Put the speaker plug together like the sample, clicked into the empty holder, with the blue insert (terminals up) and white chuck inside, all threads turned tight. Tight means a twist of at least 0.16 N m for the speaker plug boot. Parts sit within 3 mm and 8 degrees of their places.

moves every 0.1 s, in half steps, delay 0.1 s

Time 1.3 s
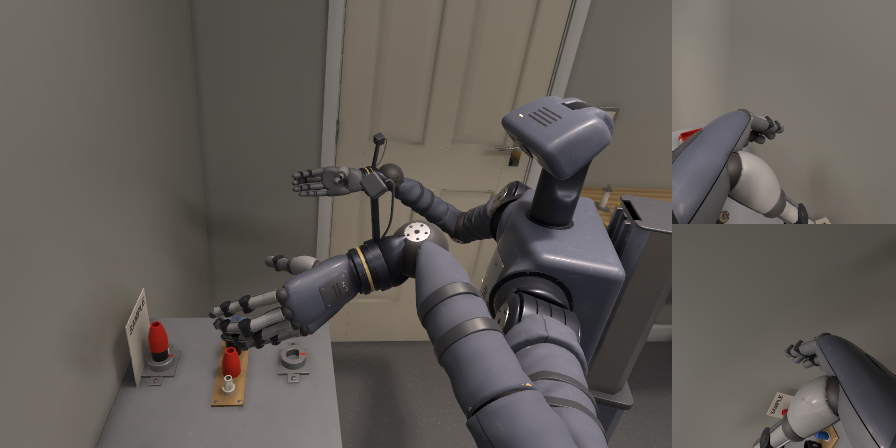C528 R495612514447483417415519550096t515488623i521606624m504606625r487607622l472604602e605663558 L477591374416534543542490590096t515512623i521394624m504394625r487393622l472396602e555598307

hold
R500496500 L500498500
R500490500e500490500 L500490500e500490500
R500480500e502478499 L500478500e500478500
R500468500e502468499 L502468499e500468500
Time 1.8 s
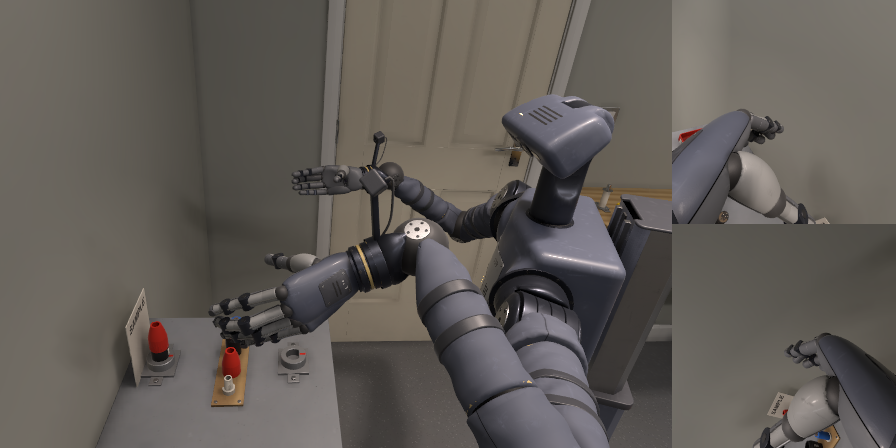C528 R495611514447483417415519550096t515488623i521606624m504606625r487607622l472604602e604662558 L477590374416534543542490590096t515512623i521394624m504394625r487393622l472396602e555597307

R502460499e500460500 L502460499e500462500
R500452500e498456501 L500452500e501452502
R500444500e494452502 L500444500e503444501
R500446500e494452502 L500446500e503446501
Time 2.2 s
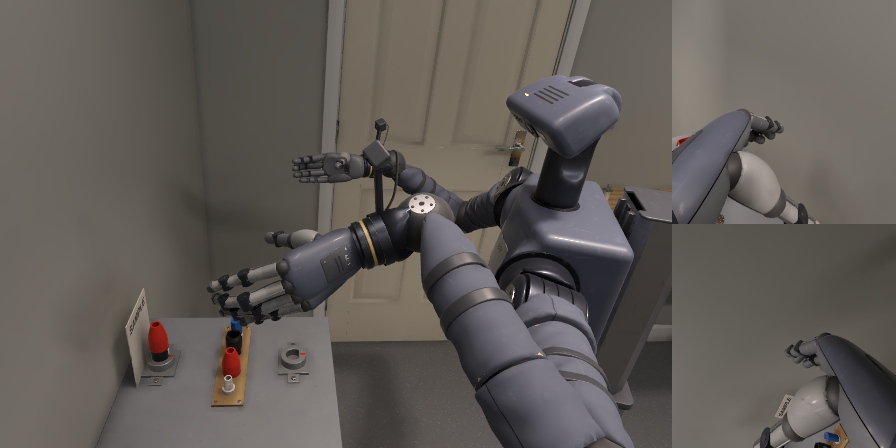C528 R495601514447483417415519550096t515488623i521606624m504606625r487607622l472604602e604654558 L477580374416534543542490590096t515512623i521394624m504394625r487393622l472396602e555589307

R500454500e498456501 L500454500e500454500
R500458500e502458499 L500458500e500458500
R500458500e502456499 L500458500e500458500
R500456500e502456499 L500456500e500456500
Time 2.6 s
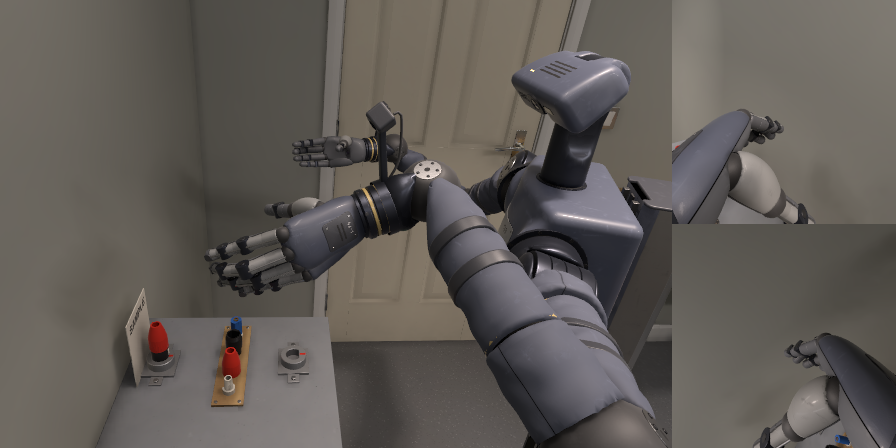C528 R495592514447483417415519550096t515488623i521606624m504606625r487607622l472604602e603644559 L477571374416534543542490590096t515512623i521394624m504394625r487393622l472396602e555578307

R502456499e500456500 L500456500e500456500
R500458500e502458499 L500458500e500460500
R500458500e502458499 L500458500e500458500
R500456500e500456500 L500456500e500456500
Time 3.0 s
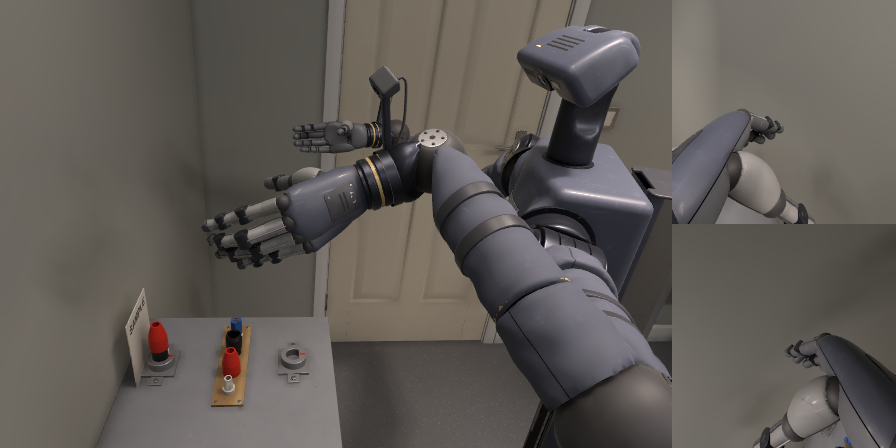C528 R495582514447483417415519550096t515488623i521606624m504606625r487607622l472604602e604635558 L477561374416534543542490590096t515512623i521394624m504394625r487393622l472396602e555569307

R500456500e500456500 L500456500e500456500
R500458500e500456500 L502456499e500458500
R500458500e502458499 L502458499e500460500
R500458500e502456499 L500458500e500458500
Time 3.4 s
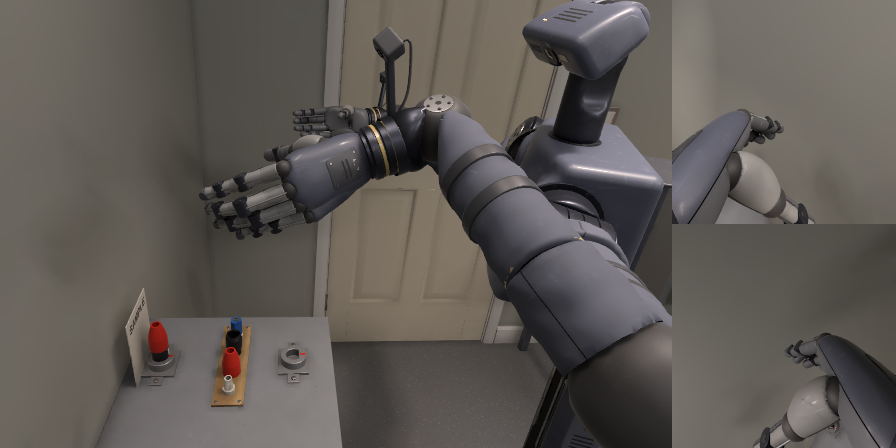C528 R495572514447483417415519550096t515488623i521606624m504606625r487607622l472604602e604626558 L477552374416534543542490590096t515512623i521394624m504394625r487393622l472396602e555560307

R500454500e500454500 L500454500e500454500
R500454500e500454500 L500454500e500454500
R503454501e500454500 L500454500e500454500
R503456501e502456499 L500456500e498458501
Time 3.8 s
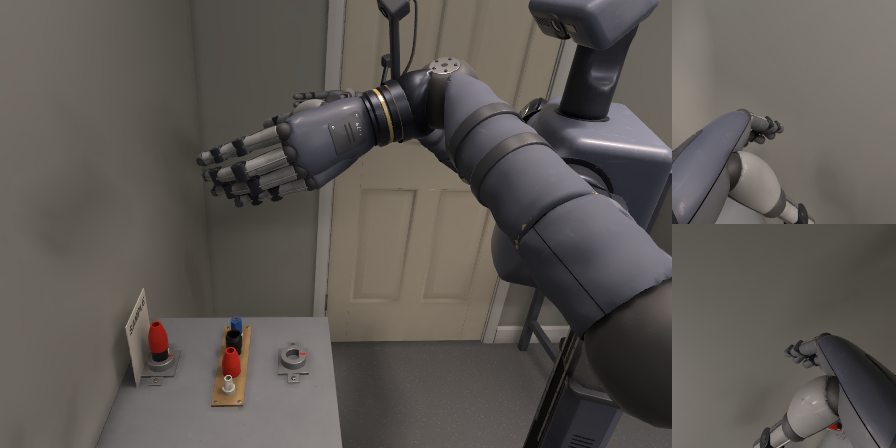C528 R495563514447483417415519550096t515488623i521606624m504606625r487607622l472604602e604616558 L477542374416534543542490590096t515512623i521394624m504394625r487393622l472396602e555550307

R500464500e504460499 L500464500e497464499
R499474498e506468498 L500474500e496474499
R500486500e504480499 L500486500
R500494500
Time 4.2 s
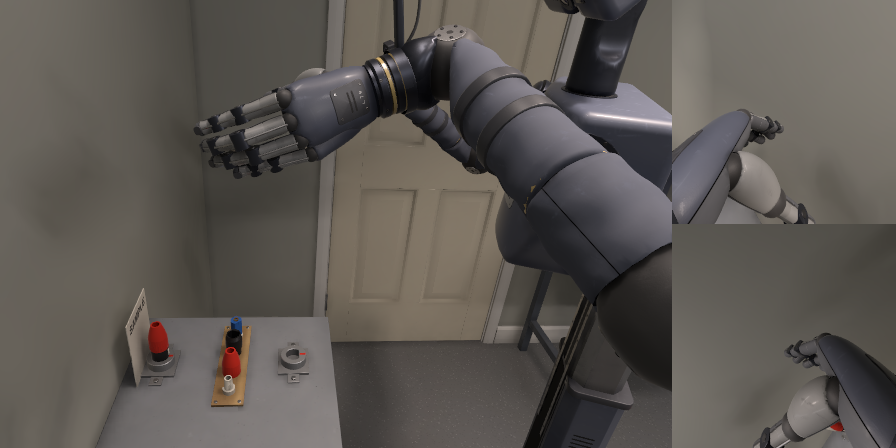C528 R495556514447483417415519550096t515488623i521606624m504606625r487607622l472604602e604607558 L477535374416534543542490590096t515512623i521394624m504394625r487393622l472396602e555542307

hold
hold
hold
B503500500
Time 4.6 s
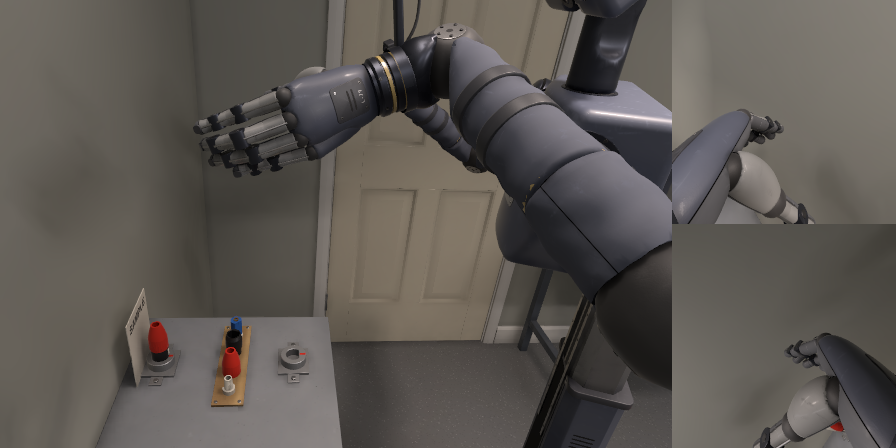C528 R495556514447483417415519550096t515488623i521606624m504606625r487607622l472604602e605607558 L477535374416534543542490590096t515512623i521394624m504394625r487393622l472396602e554542307

B514500500
B529500500
B541500500
B543500500
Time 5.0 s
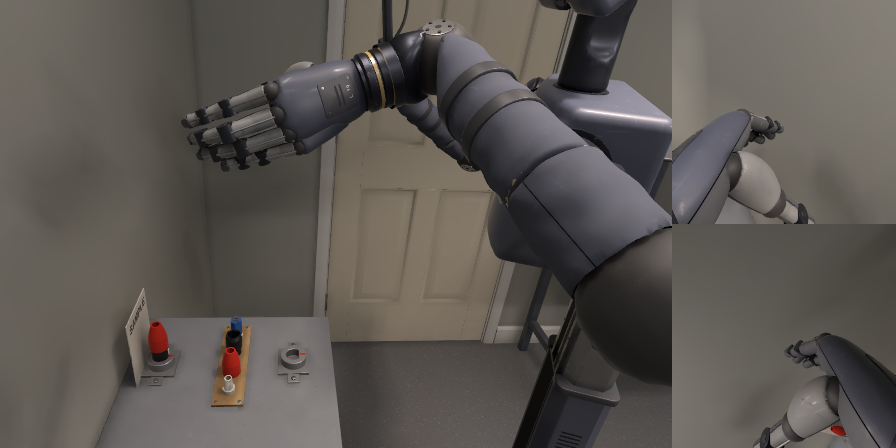C528 R490555516447483417415519550096t515488623i521606624m504606625r487607622l472604602e599607560 L472534376416534543542490590096t515512623i521394624m504394625r487393622l472396602e549542309

B535500500
B520500500
hold
hold
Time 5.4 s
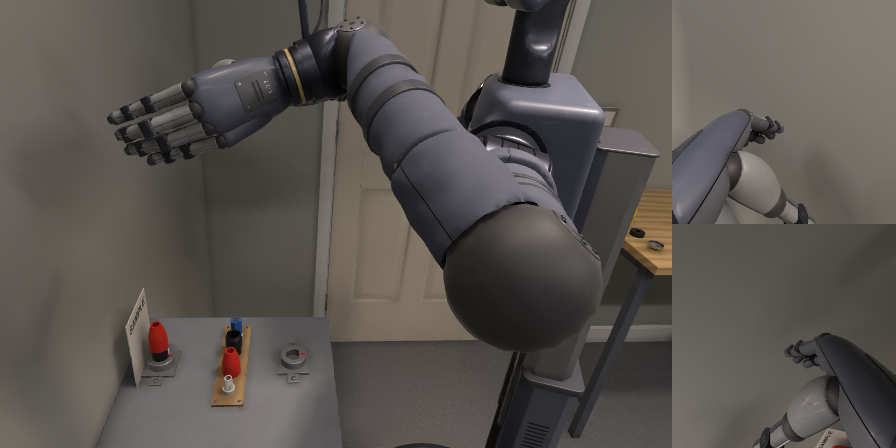C528 R472557521447483417416520549096t515488623i521606624m504606625r487607622l472604602e585607564 L453536381417535543542490590096t515512623i521394624m504394625r487393622l472396602e535542313

hold
hold
hold
hold
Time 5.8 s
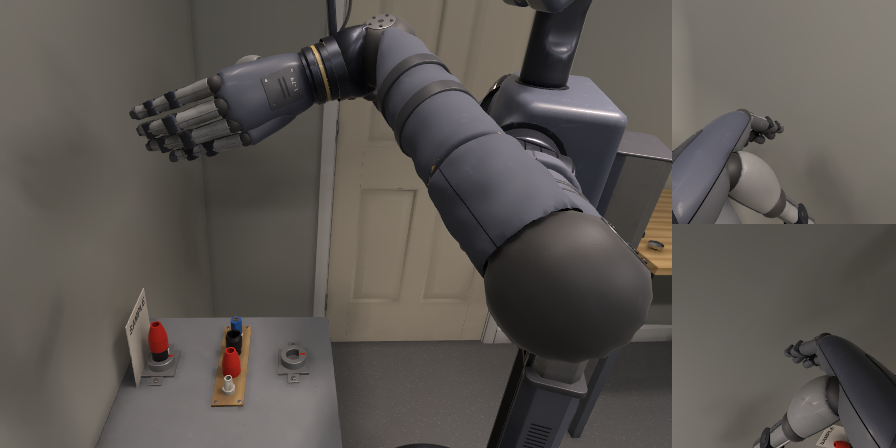C528 R477555520447483417415519550096t515488623i521606624m504606625r487607622l472604602e585607564 L459534380416534543542490590096t515512623i521394624m504394625r487393622l472396602e535542313

hold
hold
hold
hold
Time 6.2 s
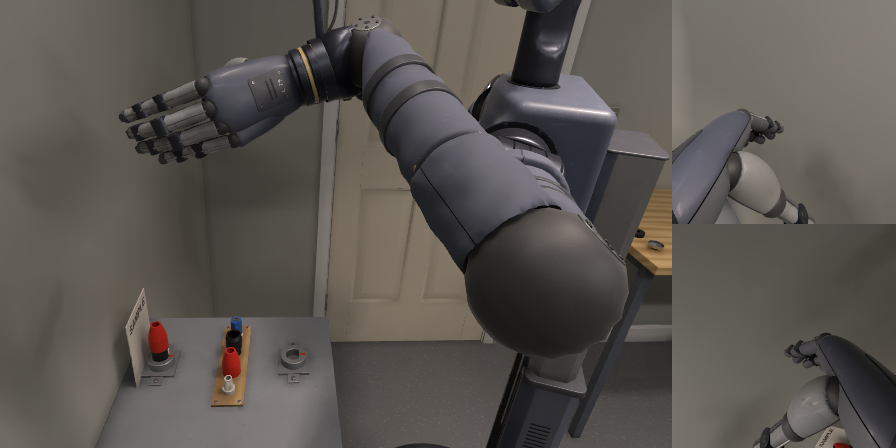C528 R475556520447483417415520550096t515488623i521606624m504606625r487607622l472604602e585607564 L457535380416534543542490590096t515512623i521394624m504394625r487393622l472396602e535542313

hold
Lr500504501
Li501500500m501500500r500524499l501512505
Li502500500m502500500r501557481l505543504
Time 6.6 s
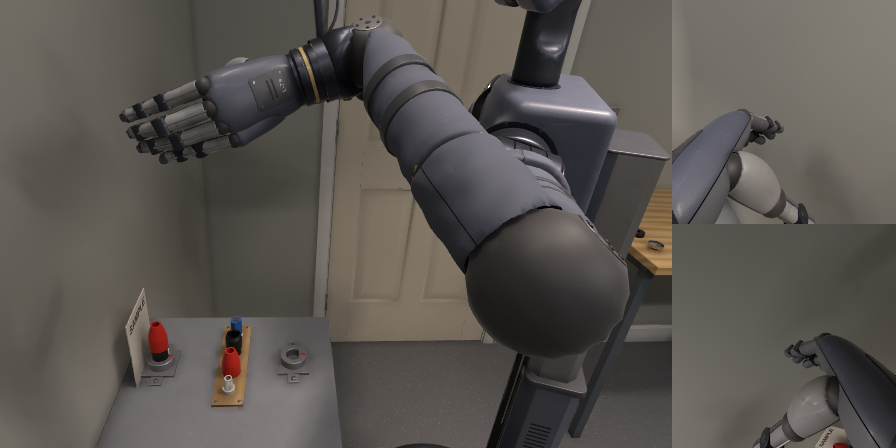C528 R475556520447483417415520550096t515488623i521606624m504606625r487607622l472604602e585607564 L457535380416534543542490590096t515512623i521394624m504394625r487396622l472396602e535542313

Li502500500r502559455l507562480
Lr502537451l505549456
Ll503521459
Lr501501489
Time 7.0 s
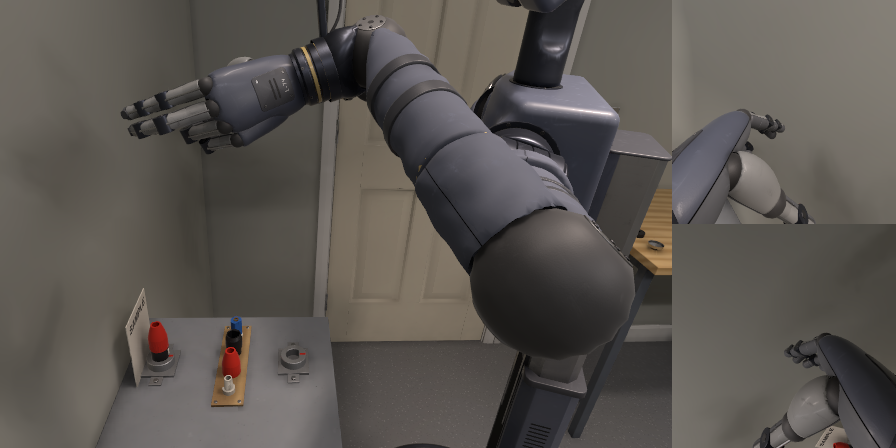C528 R476556520447483417415519550096t515488623i521606624m504606625r487607622l472604602e585607564 L458535380416534543542490590096t515512623i523394624m506394625r489460575l479462574e535542313

Ll500499492
Lr501500498
L500502500r500500498l500499497
L498506501497502497500r500499496
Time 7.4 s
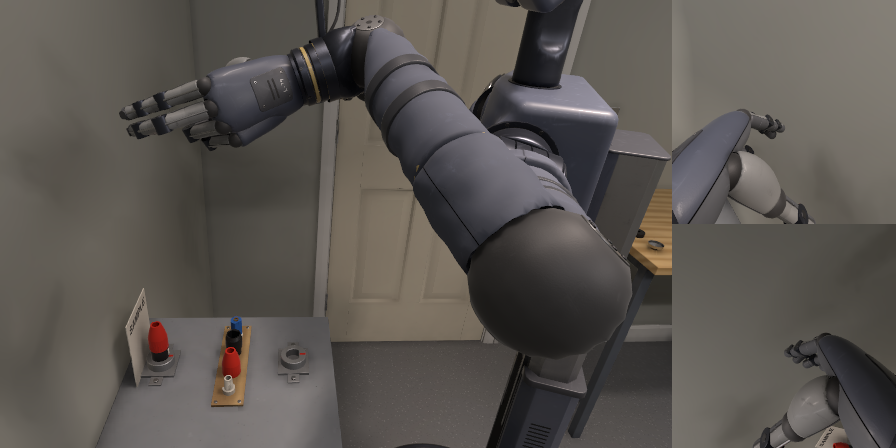C528 R476556520447483417415519550096t515488623i521606624m504606625r487607622l472604602e585607564 L458535380416534543542490590096t515512623i523394624m506394625r490461569l478461561e535542313

L496512499494504494500
L494516500489506493500
L492522500487508492500
L490526501484512488500
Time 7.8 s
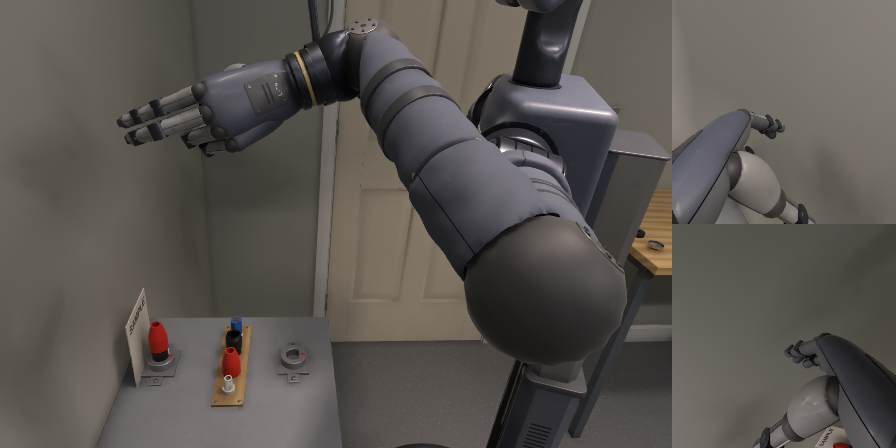C528 R476556520447483417415519550096t515488623i521606624m504606625r487607622l472604602e585607564 L457538380419540544545493589096t515512623i523394624m506394625r490460566l479461560e535543313

L490532501483514485500
L488538502481516485500
L488544502476520484500
L489548504474522483500
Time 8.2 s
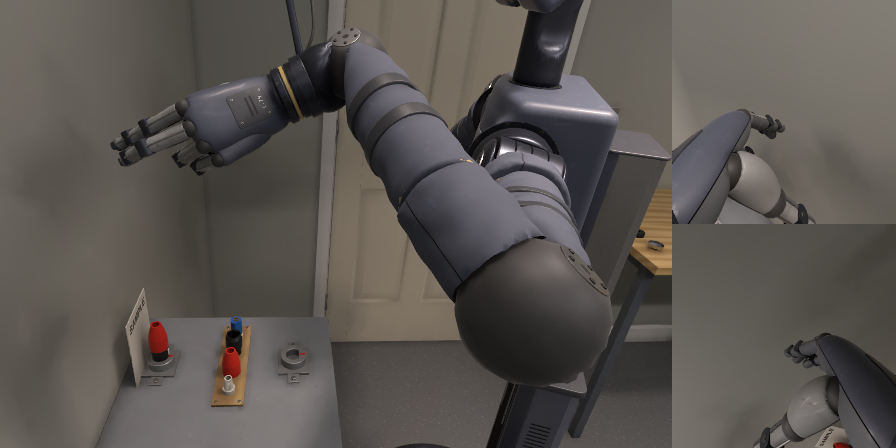C528 R476556520447483417415519550096t515488623i521606624m504606625r487607622l472604602e585607564 L455546381430555545554500584096t515512623i523394624m506394625r490460566l479461560e534547312

L489552506473526481500
L490558507471530480500
L490560507471534480500
L492564509469536482500
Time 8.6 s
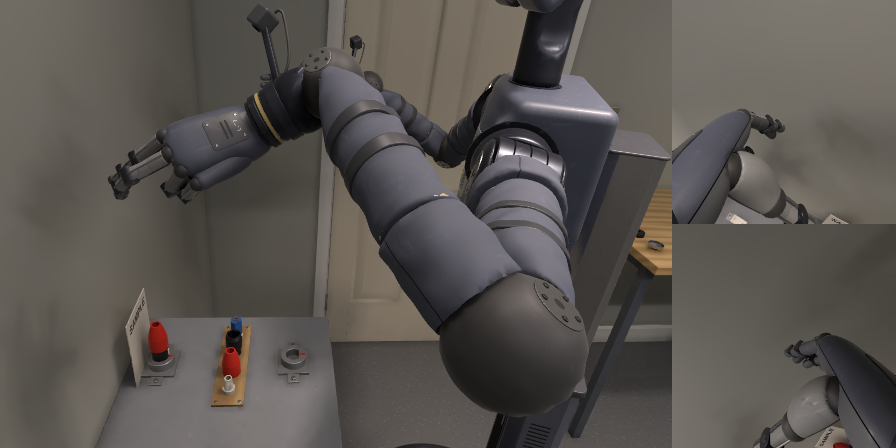C528 R476556520447483417415519550096t515488623i521606624m504606625r487607622l472604602e585607564 L453557382445571545568506573096t515512623i523394624m506394625r490460566l479461560e532554312

L493568513469540482500e490540503
L495570512467544483500e489546506
L497570516468548485500e488544508
L499574517469550487500e488546510
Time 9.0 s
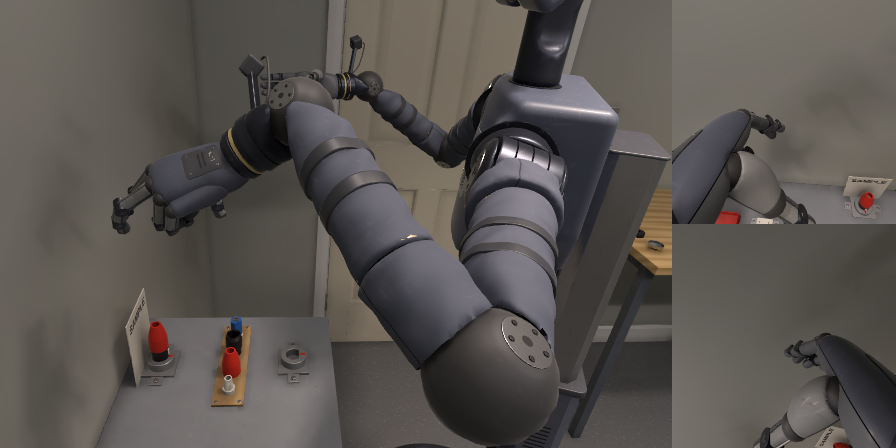C528 R476556520447483417415519550096t515488623i521606624m504606625r487607622l472604602e585607564 L452574384472588539589509544096t515512623i523394624m506394625r490460566l479461560e530563313

L500574519472552490500e492546509
L502576520472556492500e493546511
L505574523473558494500e492550513
L506572525474560498500e489550518
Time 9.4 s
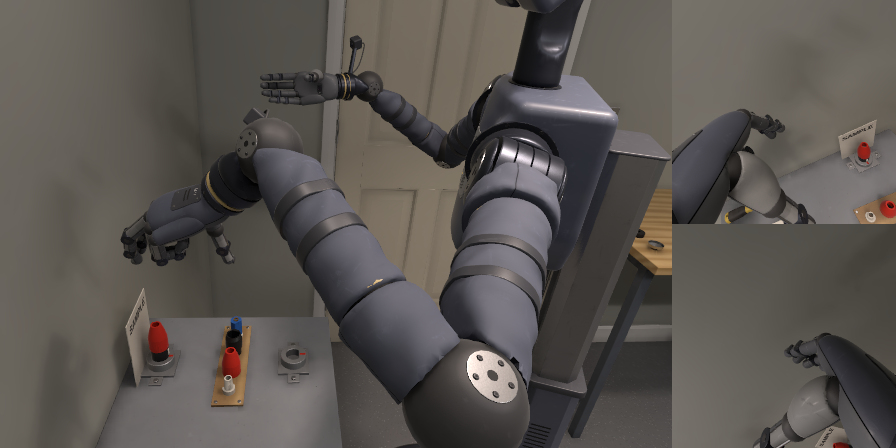C528 R476556520447483417415519550096t515488623i521606624m504606625r487607622l472604602e585607564 L453590388492596526600507504096t515512623i523394624m506394625r490460566l479461560e528572315

L505572528475560501500e491546518
L505572530478562503500e491544518
L506570532480562504500e491544519
R500500500 L509568535483562507500e492544521
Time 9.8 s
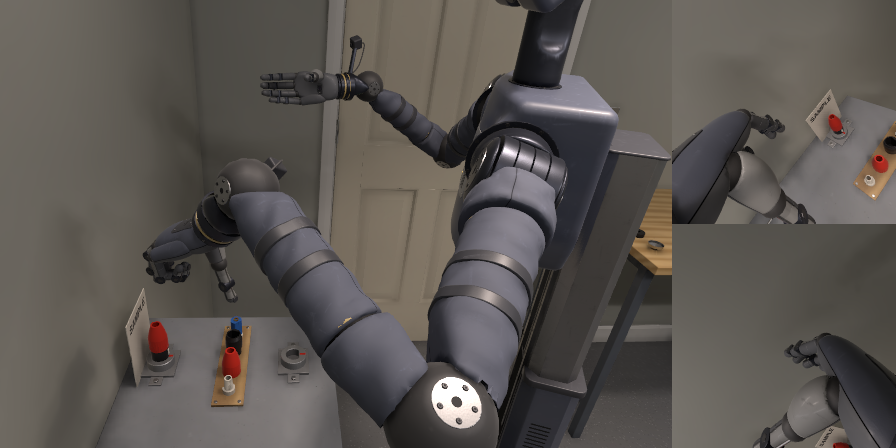C528 R476556520447483417415519550096t515488623i521606624m504606625r487607622l472604602e585607564 L455606393501599510591504459096t515512623i523394624m506394625r490460566l479461560e526582319

L508564537485560511500e494542521
L508562537487558512500e494540521
L508558539490558516500e495538523
L509556541493556517500e496538522
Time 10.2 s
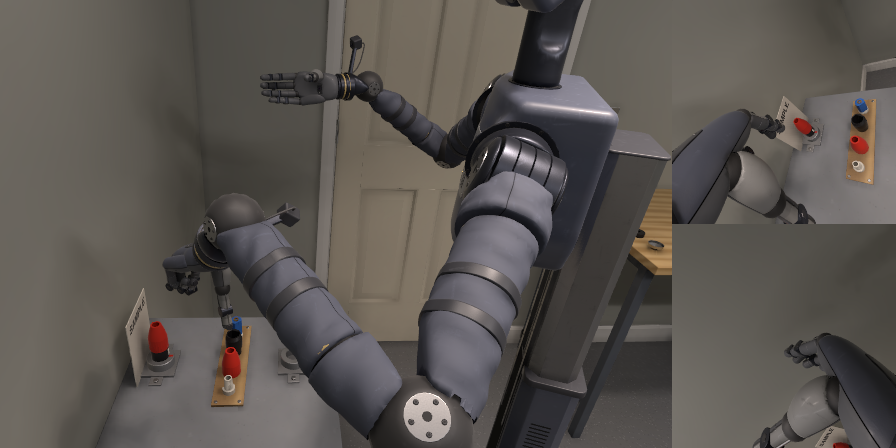C528 R476556520447483417415519550096t515488623i521606624m504606625r487607622l472604602e585607564 L456620401495600501564504424096t515512623i523394624m506394625r490460566l479461560e524591323

L511552541493554517500e495534525
L509548541493550519500e495532525
L509544543495546518500e495530523
L509540541497544518500e496528522
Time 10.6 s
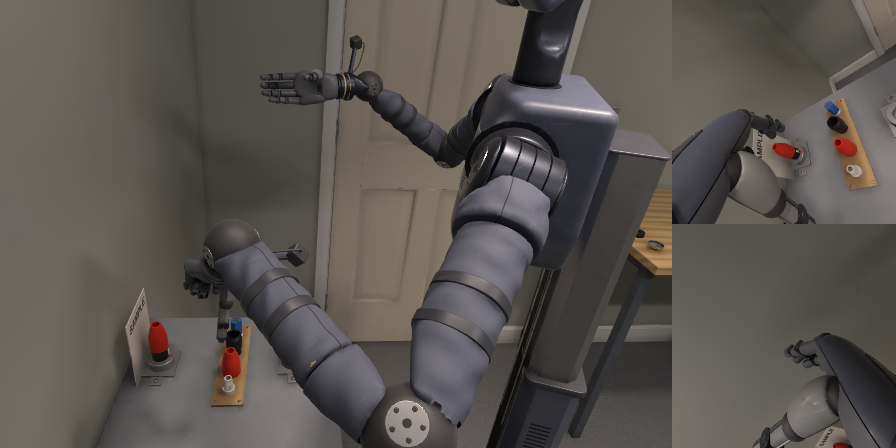C528 R476556520447483417415519550096t515488623i521606624m504606625r487607622l472604602e585607564 L457631410482598500530505405096t515512623i523394624m506394625r490460566l479461560e523599329

L508536539500540519500
L510532537502536518500
L511530534501534516500
L508524533500530515500
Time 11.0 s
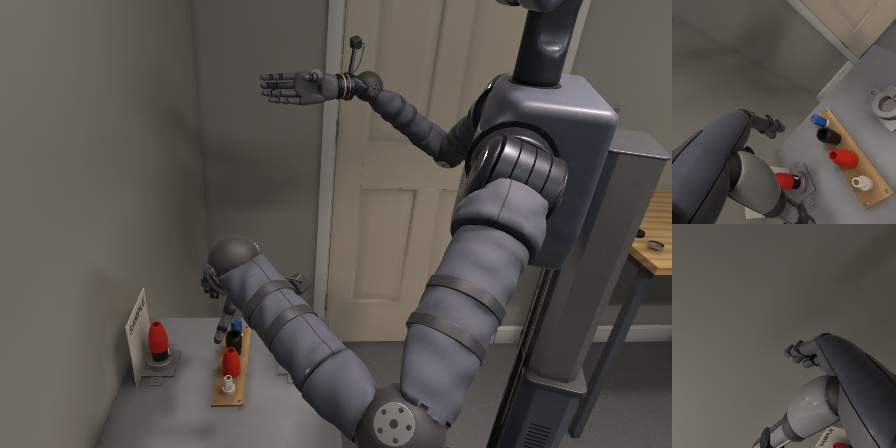C528 R476556520447483417415519550096t515488623i521606624m504606625r487607622l472604602e585607564 L459638419470595506501507400096t515512623i523394624m506394625r490460566l479461560e522604333

L507522529500524513500
L508518525500520513500
L506514519501518510500
L505510517502514508500
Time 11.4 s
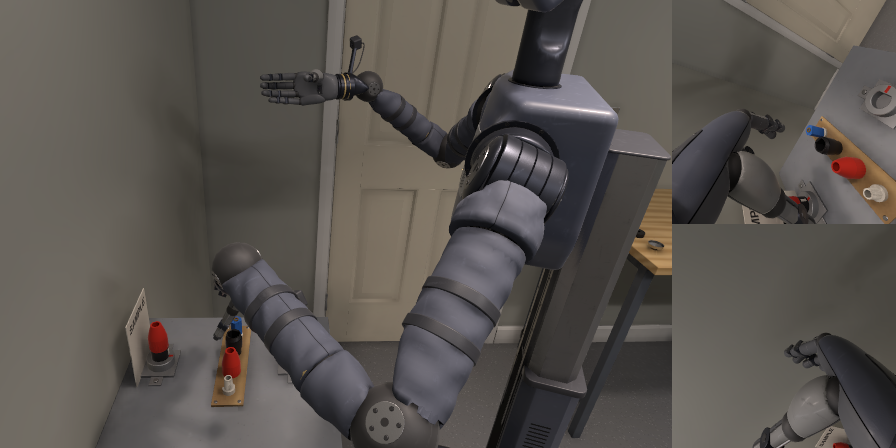C528 R476556520447483417415519550096t515488623i521606624m504606625r487607622l472604602e585607564 L460642425463592512483505402096t515512623i523394624m506394625r490460566l479461560e521607336

L504506511502510506500
L502504506
hold
hold
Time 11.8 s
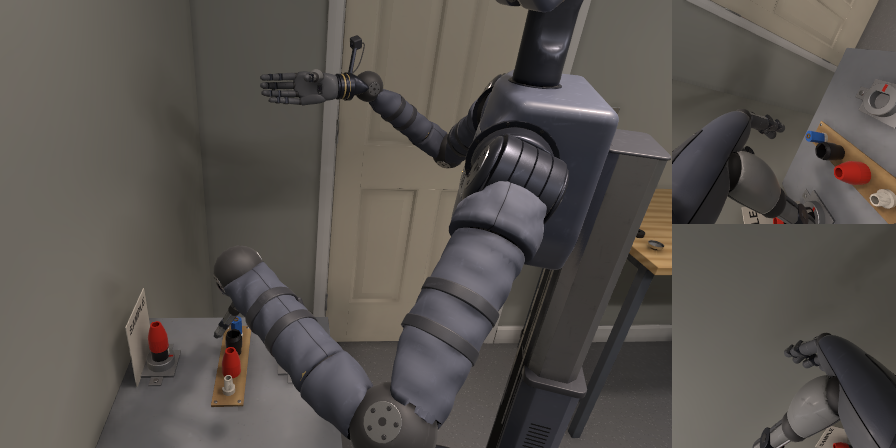C528 R476556520447483417415519550096t515488623i521606624m504606625r487607622l472604602e585607564 L460644427461591515477506403096t515512623i523394624m506394625r490460566l479461560e521609337

hold
L499508509498484494500t500493501i500511501m500507500
L496520520495464485500t500488501i500515501m500512500
L493530532495444477500t500488501i501513500m500512500e499544549
L488534535497430471500t500488500i501511500m500512500e503554564
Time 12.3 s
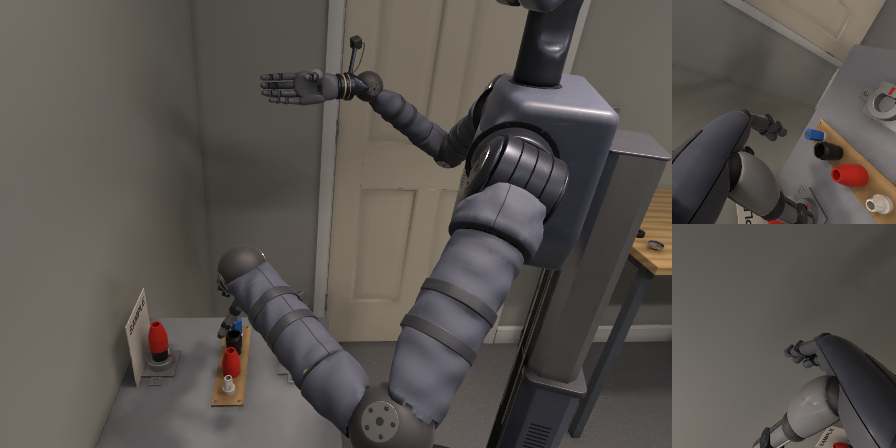C528 R476556520447483417415519550096t515488623i521606624m504606625r487607622l472604602e585607564 L460646429464593509489505401088t515505624i523405626m506401625r490460566l479461560e521611340

L489538537502422468500t500487500i500512500m500512500e510558572
L489540537506420467500t500487500i500511500m500512500
L490542535509422470500t500495500i500505500m500510500
L491538530511430476500t500496500i500502500m500505500
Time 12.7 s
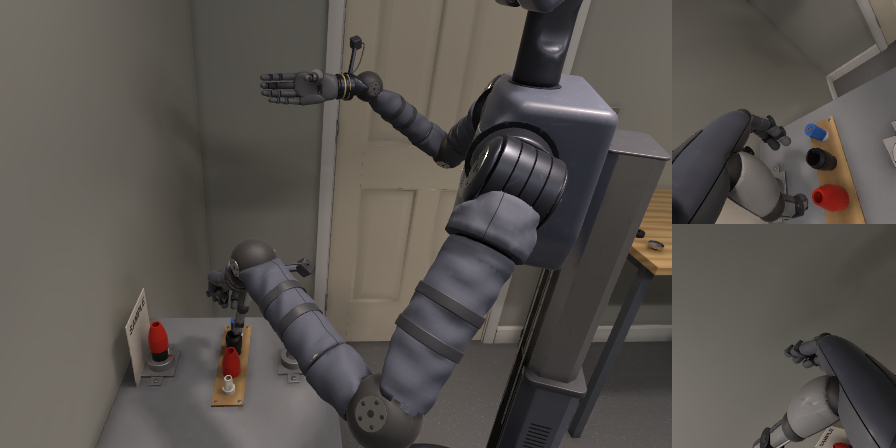C528 R476556520447483417415519550096t515488623i521606624m504606625r487607622l472604602e585607564 L458654436486599496543502410057t515490624i524420625m506416625r490460566l479461560e522623355

L495536518510454484500t500497500i500501500m500503500
L499532509506478492500t500501500m501500500
L501520502501492497500t500492499i500505499m500505499r500500499l500500499
Lt500498500i500501500m500501500r499500500
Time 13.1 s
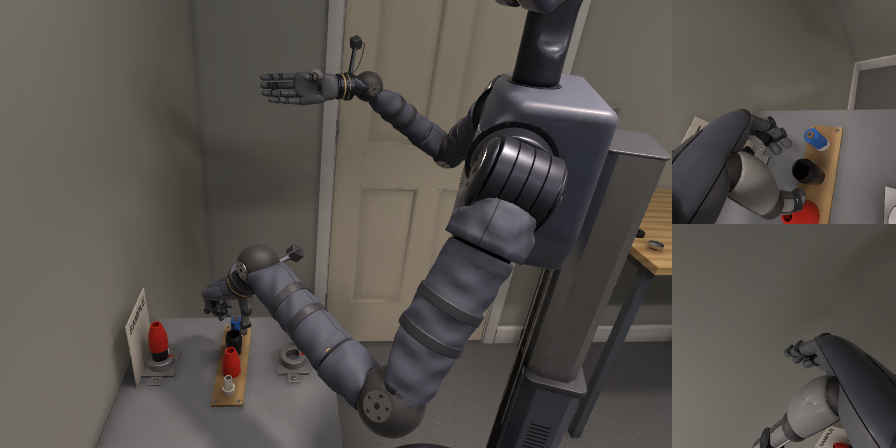C528 R476556520447483417415519550096t515488623i521606624m504606625r487607622l472604602e585607564 L458662440500600500572500430049t515486624i524422625m506422625r490460566l479461560e526629365

L500500500t500491499i500504500m500504499r500500499
L500500500t500502500i500498500m500498500r500500501
L500504500i500498500l500500501
L498516501
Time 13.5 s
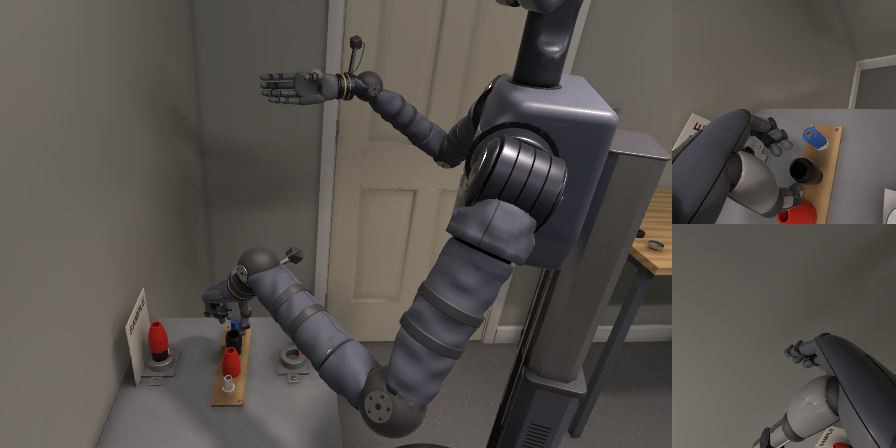C528 R476556520447483417415519550096t515488623i521606624m504606625r487607622l472604602e585607564 L457663440500600500573500431040t515480624i524425625m506425625r490460565l478461559e527629365

L499530503
L499536503
L500532500
L500518500
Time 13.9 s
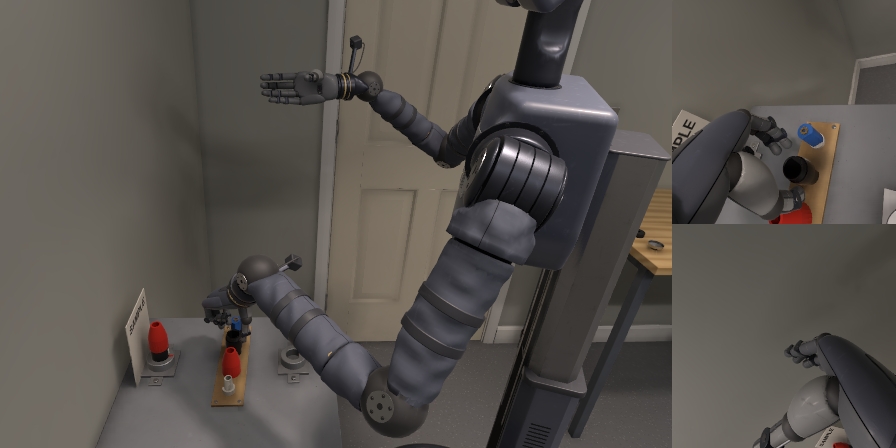C528 R476556520447483417415519550096t515488623i521606624m504606625r487607622l472604602e585607564 L457668441500600500572500431046t515484624i524423625m506422625r490460566l478461560e528630366

hold
hold
hold
Lt500495500i500505500m500504500
hold
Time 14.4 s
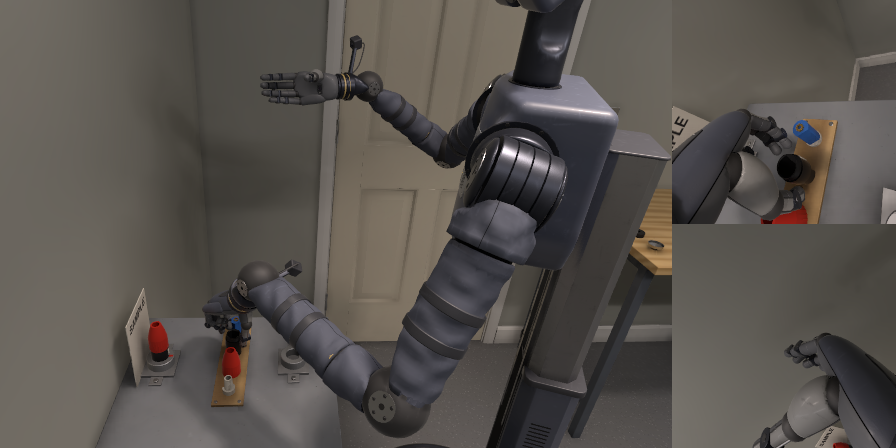C528 R476556520447483417415519550096t515488623i521606624m504606625r487607622l472604602e585607564 L457670441500600500572500431046t515484624i524423625m506422625r490460566l478461560e528630366

Lt500495500i500505500m500504500
Lt500496500i500504500m500504500
Li500504500m500504500
Lt500497500i500504500m500504500
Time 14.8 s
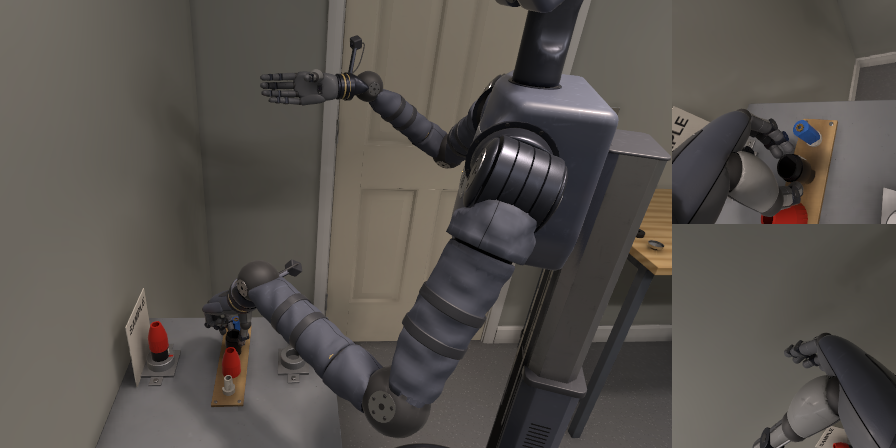C528 R476556520447483417415519550096t515488623i521606624m504606625r487607622l472604602e585607564 L457670441500600500572500431034t515478624i524429625m506428625r490460566l478461560e528630366

Lt500497500i500504500m500504500
Lt500497500i500504500m500504500
Lt500497500i500504500m500504500
Lt500496500i500505500m500504500
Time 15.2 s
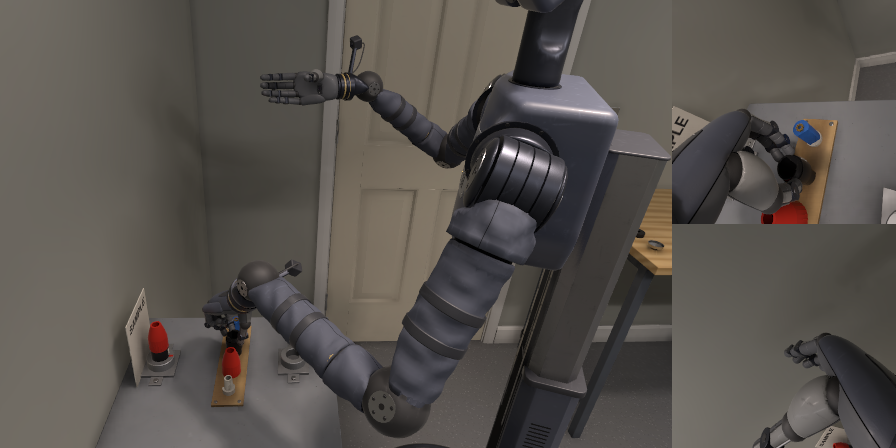C528 R476556520447483417415519550096t515488623i521606624m504606625r487607622l472604602e585607564 L457670441500600500572500431026t515475624i524434625m506433625r490460566l478461560e528630366

Lt500501500i500499500m500504500
Lt500495499i499502499m500501499l501500499
Lt501482495i499508497m500506497r500500497l501500498
Lt502472491i498513496m500510495l501500497
L502492499500504500500i498513496m500512495r500500497
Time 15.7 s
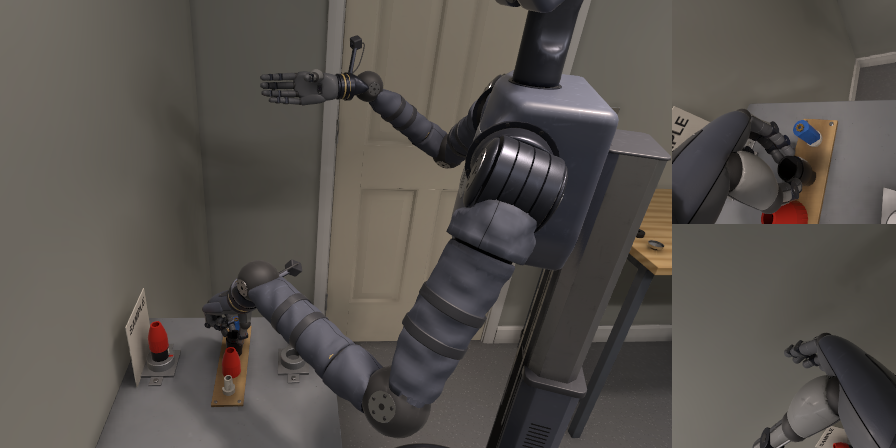C528 R476556520447483417415519550096t515488623i521606624m504606625r487607622l472604602e585607564 L457670441500600500572500431024t515474624i524436625m506435625r490460566l479461559e528630366

L504476499500510500500i498513496m499513495r500500497l501500497
L518464498500530500500t503475491i498514496m499514494r500500497
L545462496500560500500t504474491r500500497l500500498
L570470490500582500500t504473490i497515495m500515494r500500497l500500498
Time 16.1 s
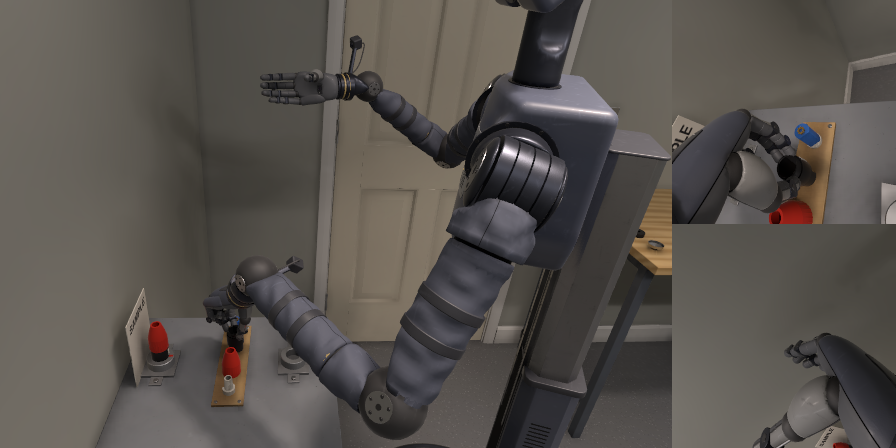C528 R476556520447483417415519550096t515488623i521606624m504606625r487607622l472604602e585607564 L459666441500600500565500424022t514472624i524436625m506434625r490460562l479461556e526629363

L589484489500594500500t504472490l500500498e482464449
L595494489499596498500m500515493r500499497l500499498e485472465
L594500491501594497500l500499498
L577506492501582497500
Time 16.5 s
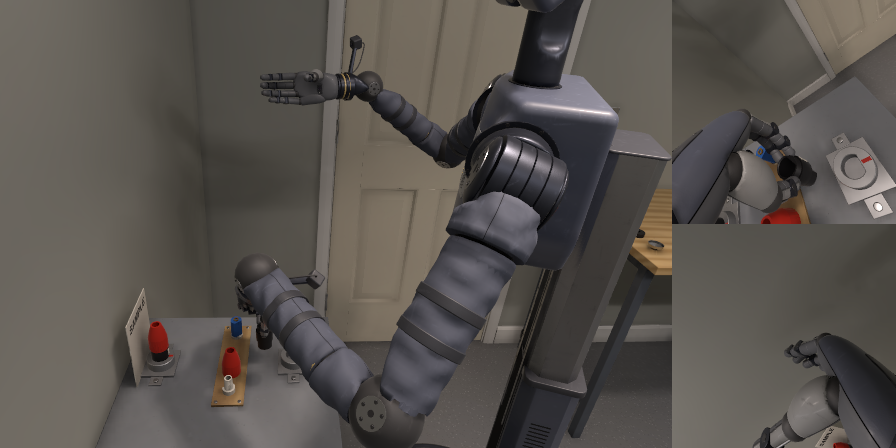C528 R476556520447483417415519550096t515488623i521606624m504606625r487607622l472604602e585607564 L476662439499600499507499400022t515472624i523436625m506434625r490460559l479460553e522621353

L557512495499562498500r499499499l500499499
L534512495499538498500
hold
Lr500499499l500499499
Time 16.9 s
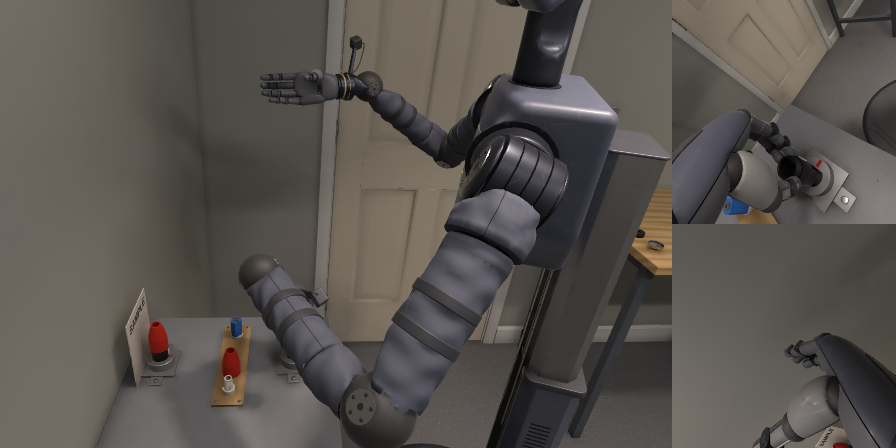C528 R476556520447483417415519550096t515488623i521606624m504606625r487607622l472604602e585607564 L488664438499600500462499408022t514472624i523436625m506434625r490459557l478459551e520619352

L500500500500502500500
hold
L501500502500500500500
hold
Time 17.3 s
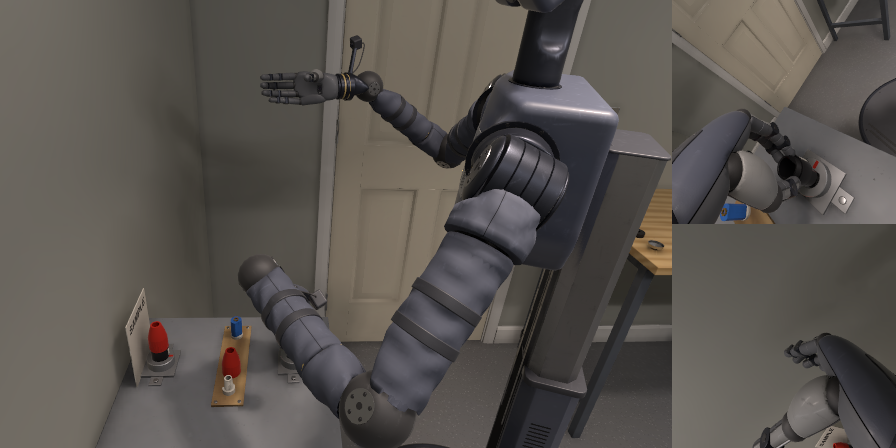C528 R476556520447483417415519550096t515488623i521606624m504606625r487607622l472604602e585607564 L489664438500600500459500409022t514472624i523436625m506434625r490458556l478458551e519619352

L500500500
L501500496507500502500
L500502492511498503500
L500506494509498501500
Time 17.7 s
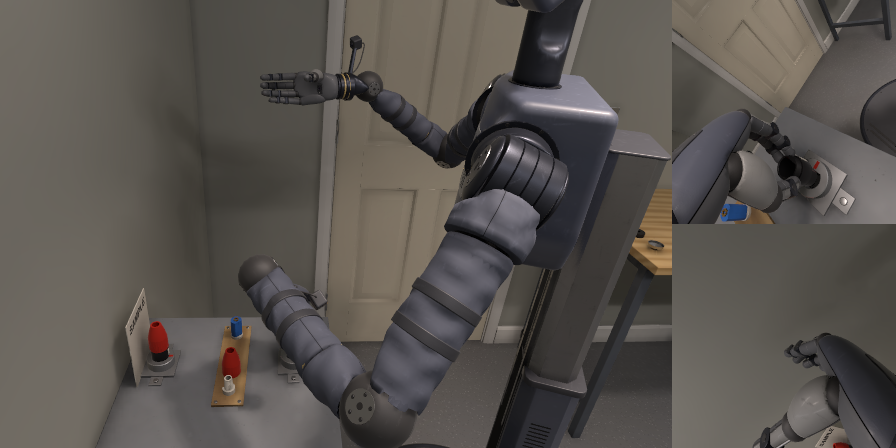C528 R476556520447483417415519550096t515488623i521606624m504606625r487607622l472604602e585607564 L489664438499600502460501409022t514472624i523436625m506434625r490458556l478458551e520619351

L501508496
L500510500
L500510500
L500512500
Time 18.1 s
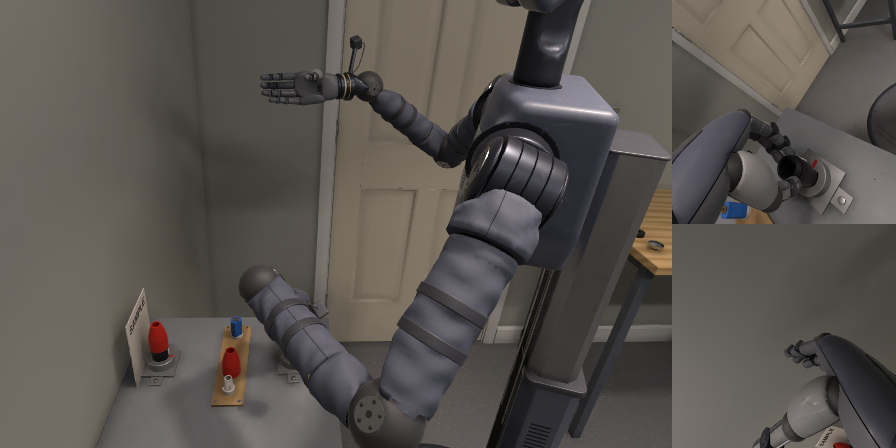C528 R476556520447483417415519550096t515488623i521606624m504606625r487607622l472604602e585607564 L489666437499600505460504408022t514472624i523436625m506434625r490458556l478458551e522619350

L500514500t505472490m499516493r500499500
L502514499
L502512499
L500506500
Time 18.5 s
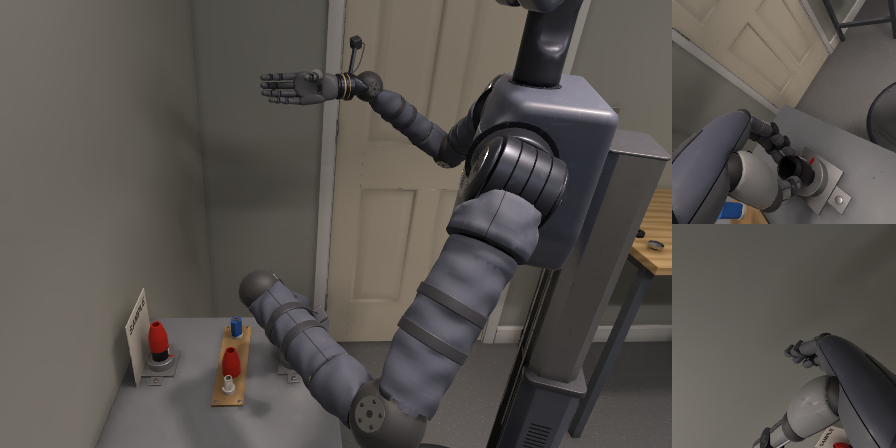C528 R476556520447483417415519550096t515488623i521606624m504606625r487607622l472604602e585607564 L489669437499600505460504408022t516472624i523436625m505435625r490457556l478458551e523620350

hold
hold
L500506500
L500514500
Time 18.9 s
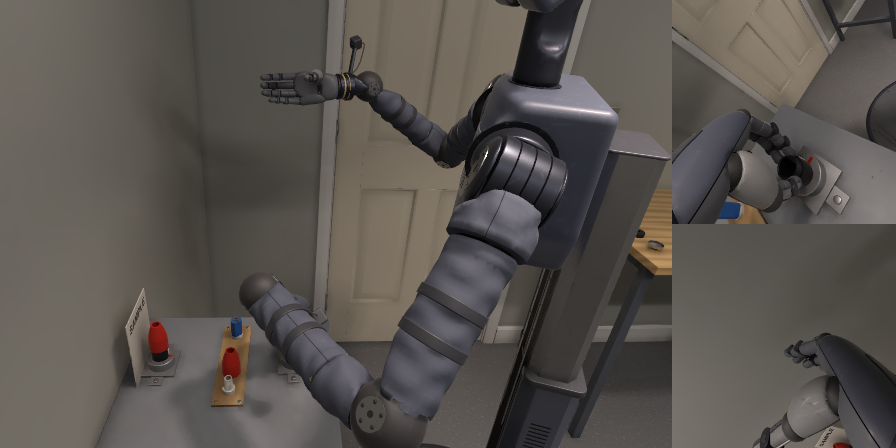C528 R476556520447483417415519550096t515488623i521606624m504606625r487607622l472604602e585607564 L489669437499600505460504408022t516472624i523436625m505435625r490457556l478458551e523620350

L500518500
L502524499
L501530497
L501536497t502471489m500513494
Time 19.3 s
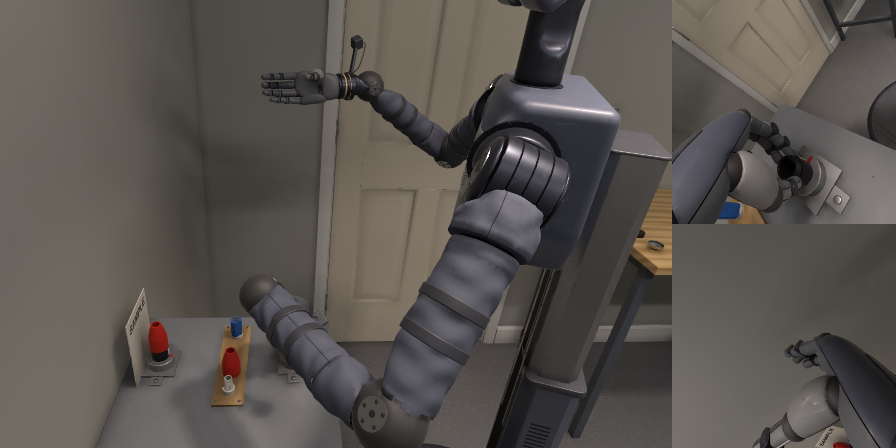C528 R476555520447483417415519550096t515488623i521606624m504606625r487607622l472604602e585607564 L489670437498600506460505408022t516472624i523436625m505435625r490457556l478458551e523620351

L501538497
L501540497
hold
hold
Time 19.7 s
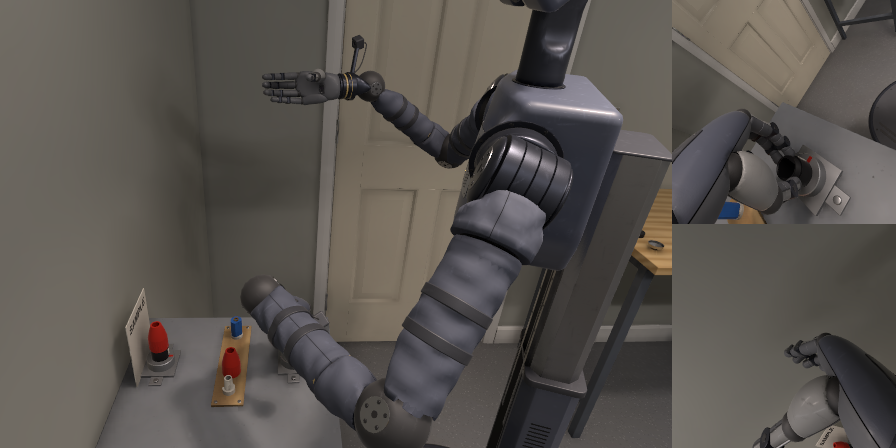C528 R477555520447483417415519550096t515488623i521606624m504606625r487607622l472604602e585607564 L489671437497600506461505408022t515473623i523437625m505436624r490457556l478458551e523621351

L499530498
L499522498
L499512498
L499504498
L499500498
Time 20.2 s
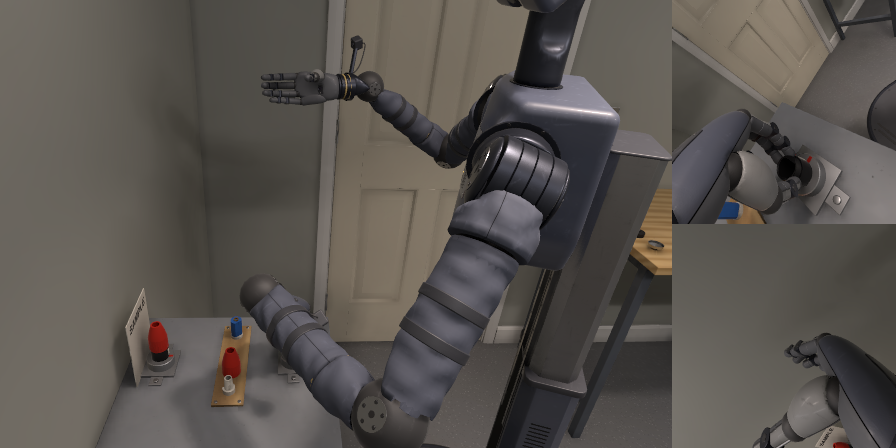C528 R476556520447483417415519550096t515488623i521606624m504606625r487607622l472604602e585607564 L489670437498600505460504408022t515473623i523437625m505435625r490457556l478458551e523621351

L502496499
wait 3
Lt501485496i499508498m501507497
Lt500501500i500501500m500501500
Lt500501500i500499500m500498500
L500498500t500502500i500497500m499497500
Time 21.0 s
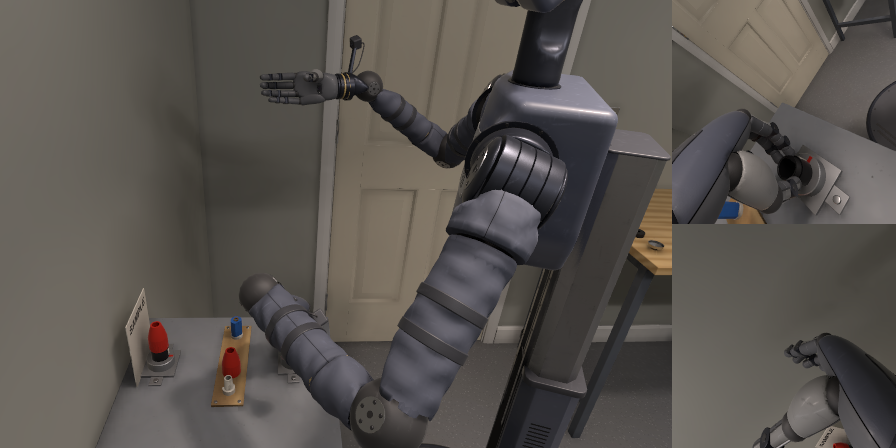C528 R475556520447483417415519550096t515488623i521606624m504606625r487607622l472604602e585607564 L489670437499600505461504408023t515473624i523436626m505435625r490457556l478458551e523620350

Lt500502500i500496500m500496500
Lt500507500i500492500m500492500r500501502l500501501
Lt500507500i500492500m501492500r500500504l501503503
Lr500501503l500501504
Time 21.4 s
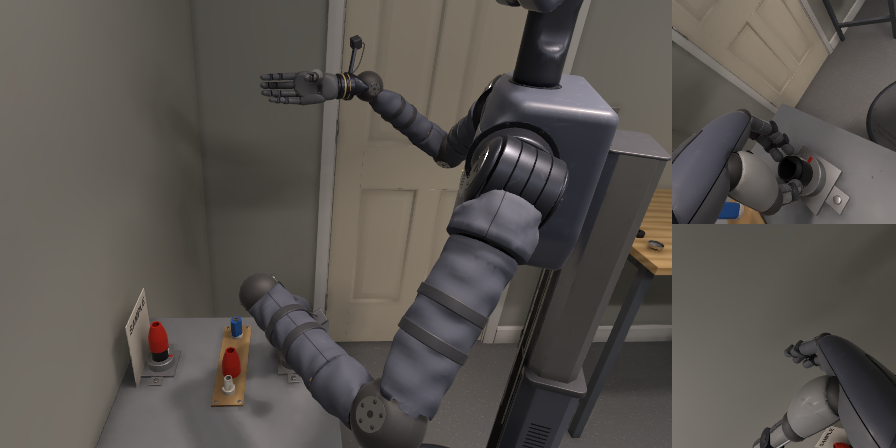C528 R476556520447483417415519550096t515488623i521606624m504606625r487607622l472604602e585607564 L489670437499600505460504408032t515477624i523431626m505430625r490457556l478458551e523620350

Lm501498500r500502506l500501503
Ll501501506
L498490501r500500503
L493470504500498500500r500500502
